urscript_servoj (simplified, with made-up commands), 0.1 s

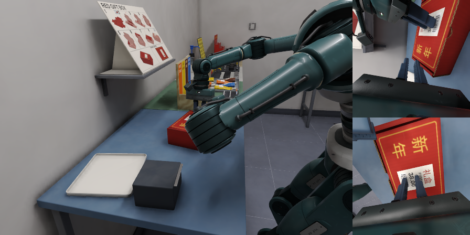R joints 80 12 -94 76 86 -75 -32, 491 14 87, -2 14 -99, 99 10 0, 20. L joints 54 41 -98 130 -20 -89 5, 443 114 131, 93 -3 -37, -37 3 -93, 15. Torso joints 421. Base. Camera 67 802 453, 53 -76 -38, -83 -55 -4
right: servoj([1.3892, 0.2119, -1.6388, 1.3313, 1.4983, -1.3096, -0.5518])
right: rq_move(209)
left: servoj([0.9489, 0.7162, -1.7120, 2.2616, -0.3404, -1.5508, 0.0812])
left: rq_move(219)
set_torso([0.421])
set_base([0.000, 0.000, 0.0000])

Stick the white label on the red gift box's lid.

right: servoj([1.3717, 0.2045, -1.6449, 1.3127, 1.4915, -1.2986, -0.5622])
left: servoj([1.0400, 0.9238, -1.6900, 2.3314, -0.1803, -1.3419, 0.0564])
left: rq_move(162)
set_base([0.000, 0.000, 0.0001])
